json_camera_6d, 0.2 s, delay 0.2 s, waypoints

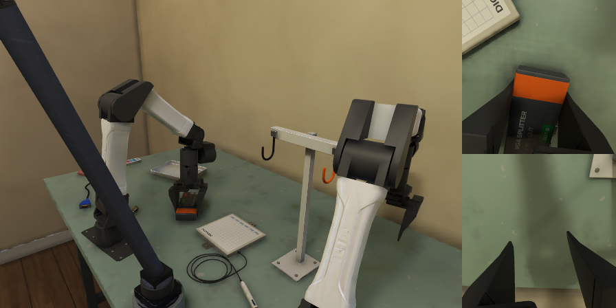R 339 171 687, -1 95 30, -78 -19 59, 75. L -138 183 946, -2 99 14, -100 -2 2, 62. Camera 506, 0 -94 -33
{"right": {"position": [0.339, 0.171, 0.687], "rotation": [-0.621, 0.227, -0.750, -0.784, -0.194, 0.590], "gripper": 0.075}, "left": {"position": [-0.138, 0.183, 0.946], "rotation": [-0.018, 0.138, -0.990, -1.000, -0.018, 0.015], "gripper": 0.062}}

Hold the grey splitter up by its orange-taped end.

{"right": {"position": [0.339, 0.171, 0.687], "rotation": [-0.621, 0.227, -0.750, -0.784, -0.194, 0.590], "gripper": 0.075}, "left": {"position": [-0.138, 0.185, 0.946], "rotation": [-0.031, 0.136, -0.990, -0.999, -0.023, 0.028], "gripper": 0.074}}
